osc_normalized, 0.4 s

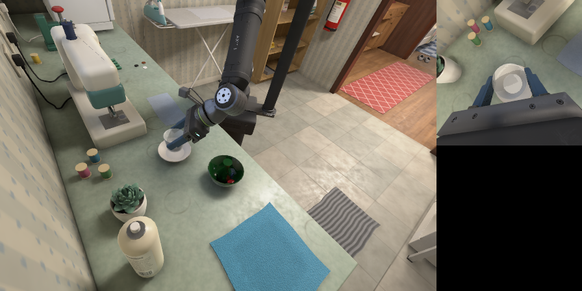R 184 420 80, 70 12 -71, 16 -99 -1, 65. Camera 32 876 565, 1 -69 -73, -98 -15 12

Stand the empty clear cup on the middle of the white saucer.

[0.004, -0.001, -0.046, -0.005, 0.003, -0.005, -0.10]
